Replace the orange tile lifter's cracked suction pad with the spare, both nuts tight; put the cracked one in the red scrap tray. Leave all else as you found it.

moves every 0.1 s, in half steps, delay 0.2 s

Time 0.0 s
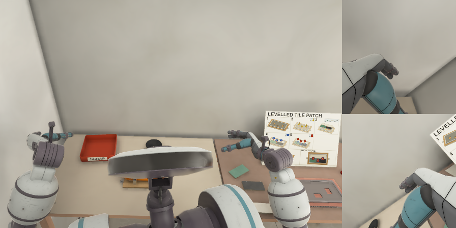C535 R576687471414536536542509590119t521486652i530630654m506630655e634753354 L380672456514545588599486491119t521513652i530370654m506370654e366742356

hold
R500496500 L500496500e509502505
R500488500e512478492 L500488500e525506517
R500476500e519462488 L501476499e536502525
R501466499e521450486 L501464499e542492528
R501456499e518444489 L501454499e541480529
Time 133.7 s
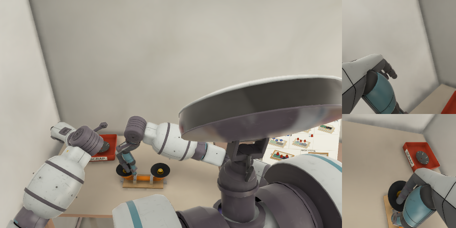C535 R457714448527594479428535560013t521533653i524578653m509556579e573682432 L397673447473586543584542467072t521505653i521379654m509445593e390683317

R484500535499466501500i499504501
R496500543500466500500i499506501
R515502546501466501500i498507502
R531504543500466500500i498504501
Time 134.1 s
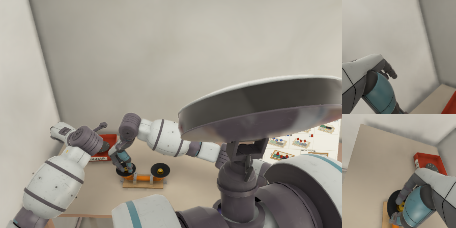C535 R452713452532594485415535540014t521533653i525579654m509556579e569678434 L397672447473586543584542467072t521505653i521379654m509445593e390683317

R541504524500466500500
R540504504500468500500
R529500483500468500500i500498500
R519498471499468499500i501497499e519494503
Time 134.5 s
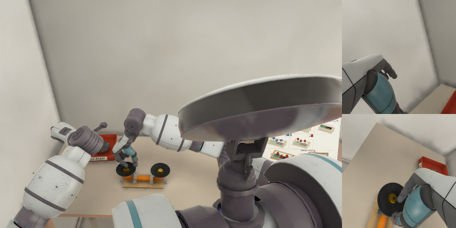C535 R459714458534594494408534518017t521533653i523584655m509556579e575676436 L397673448474587543584542466072t521505653i521379654m509445593e390683317

R501500463497468500500i501497499e503494503
R486502465497470500500
R471504479499474499500
R463502496499478499500i500504501
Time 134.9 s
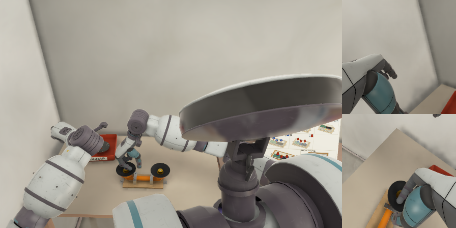C535 R461714452534594501406534497013t521533653i524578654m509556579e576675437 L397673447473586543584542466072t521505653i521379654m509445593e390683317

R462500514500480500500
R470500530500482500500i499507502
R483500530i497509502
R494502521i498505501
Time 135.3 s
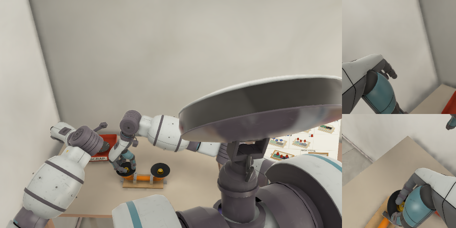C535 R454714453534594506408535482014t521533653i525579654m509556579e568673437 L397672447473586543584542467072t521505653i521379654m509445593e390683317

hold
hold
Ri500499500
Ri500497499
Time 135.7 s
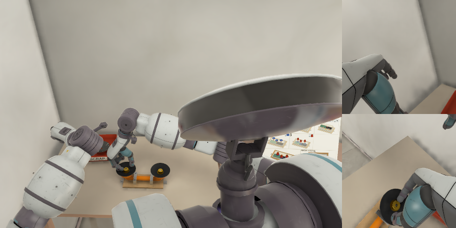C535 R453714456534594506408535482017t521533653i523585655m509556579e567672437 L397673447473587543584542466072t521505653i521379654m509445593e390683317

R503500508500498500500i500496499
R508500527i500495499
R520498532500496500500i501495499
R532500524500496500500i501494499
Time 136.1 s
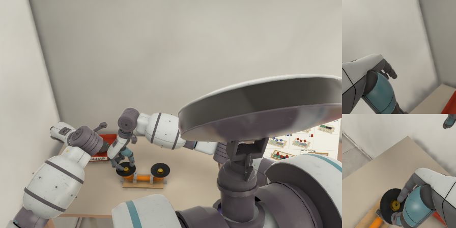C535 R453714457534594507408535481017t521533653i523585655m509556579e567671437 L397673447474586543584542466072t521505653i521379654m509445593e390683317

R538500505500496500500i501494499
R538500486500494500500i501494499
R524500468500494500500
R505500462500494500500i500501500m500500501
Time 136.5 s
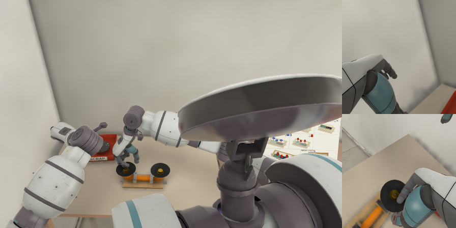C535 R460714459533594508409534478014t521533653i523578654m509556579e573672438 L397673447474587543584542466072t521505653i521379654m509445593e390683317

R486500465499494499500i500503501m500499506
R469500477499492499500i499504501m500500507
R462502495499492499500i499506501m500500502
R462502514500494500500i499509502m500500503
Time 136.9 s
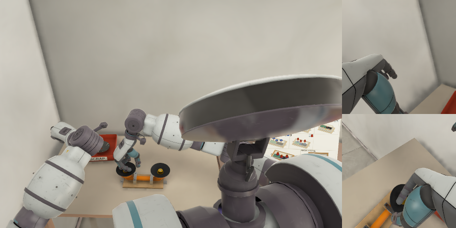C535 R459714453533594510410534474012t521533653i524575653m509555584e572673437 L397672447473586543584542466072t521505653i521379654m509445593e390682317

R472504534500494500500i498513503
R488506543500494500500i498514503
R509510544500494500500i497515503m500499501
R528510534501494501500i497515503
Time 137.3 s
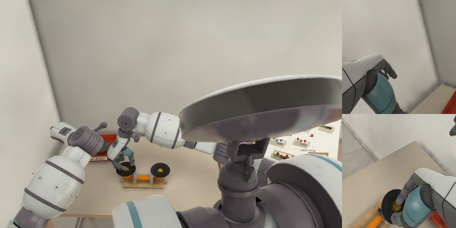C535 R453713457533594511411534469012t521533653i525576653m509555586e565670437 L397672447473586543584542467072t521505653i521379654m509445593e390682317

R539512517503492500500i497515503e536500508
R541514500501494499500i497513502e541504505
R532518483501494496500i498510501
R518520468501494496500
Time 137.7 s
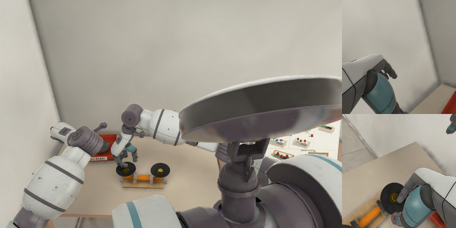C535 R458711459530594513413533464016t521533653i523584655m509554587e571670439 L397673447473586543584542466072t521505653i521379654m509445593e390683317

R500520465501494496500i499506501
R482520472i499505501
R470518489500496497500i499506501
R465514509500496497500
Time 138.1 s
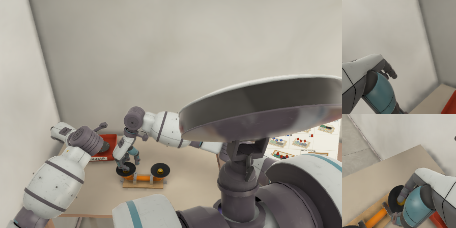C535 R458712454530594514414533462015t521533653i523582654m509554587e572672438 L397673447473586543584542466072t521505653i521379654m509445593e390683317

R471512520500496497500
R484512518
Ri499505501m500500501
Ri501495500m499500503
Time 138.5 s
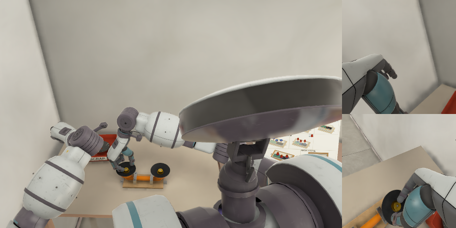C535 R453714455531594514415534459018t521533653i522589656m509554587e565671437 L397673447473587543584542466072t521505653i521379654m509445593e390683317

Rt500501500i501494499
Ri501495499m500500503
R500500503i500496499m500500503
R501502520
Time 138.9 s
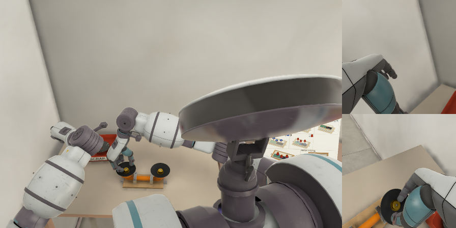C535 R453714455531594515415534459016t521533653i523585655m509554590e565670438 L397672447473586543584542466072t521505653i521379654m509445593e390683317

R504502534i500496500
R518500533
R533502523i501495499
R540502501
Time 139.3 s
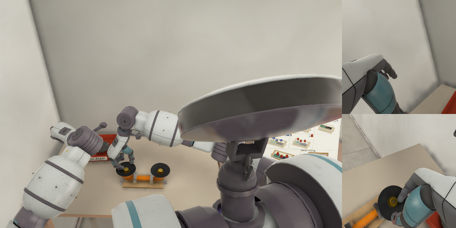C535 R454714460531594515415534459015t521534653i523584655m509554592e565669438 L397673447473586543584542466072t521505653i521379654m509445593e390682317

R536502482
R521500465
R504502457i500501501
R483502465i499502501
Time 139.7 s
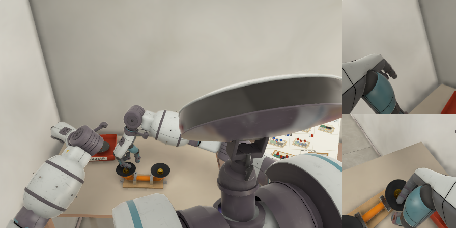C535 R461714458531594515415534460012t521534653i524579654m509554592e573671438 L397673447473586543584542466072t521505653i521379654m509445593e390683317

R468502479i499504501
R460502499i499507501
R462504517i498510502
R476506535i498513503e473482505
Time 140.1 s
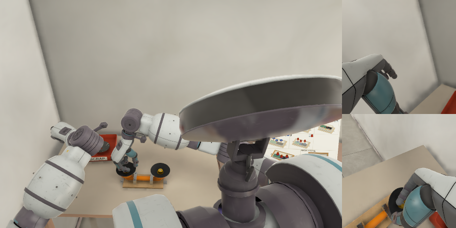C535 R456714453531594515415534459009t521534653i524573653m509554592e568672437 L397672447473586543584542466072t521505653i521379654m509445593e390683317

R493508546i497515503
R516508545i497516503
R534512534i497516502
R546512512i497515502
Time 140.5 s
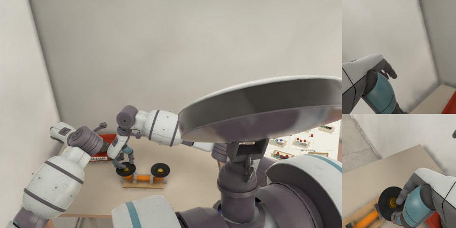C535 R454713459531594514415534459012t521534653i524578654m509554592e565668438 L397672447473586543584542467072t521505653i521379654m509445593e390683317

R546516491
R530512465i499504501
R509510443i499502501
R479504448i499504501
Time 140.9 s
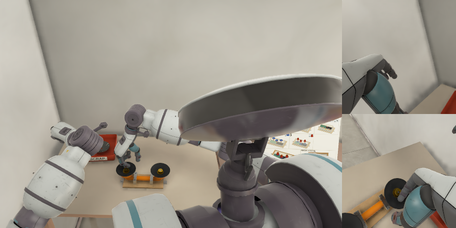C535 R462714460530594514415533460015t521534653i523584655m509554592e574671439 L397673448474587542584542466072t521505653i521379654m509445593e390683317

R456504465
R445500498
R451502520499500501500i500499499
R473502521493500513500i501496499
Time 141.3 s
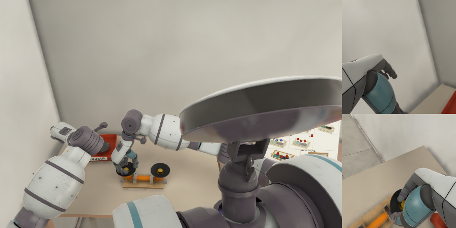C535 R455714452531594515415534459017t521534653i522588656m509554592e568672437 L397672447473586543584542467072t521505653i521379654m509445593e390683317

R495504509487500526500i501496499
R511508502486500533500i500497500
R511508502484500535500m500501501
R507506504486500530500i500499500
